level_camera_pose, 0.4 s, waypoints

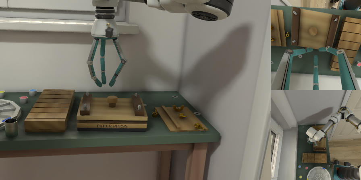R -84 277 943, 2 100 -1, -96 2 27, 26, tips 0 -20 199, 16 10 199, -17 10 199. Base. Camera 380, 2 30 95, 100 -5 0
R479569486502600499404502527026t500500500i500500500m500500500 B500500500

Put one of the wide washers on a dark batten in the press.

R494575506500600500422500562025t500501500m501500500
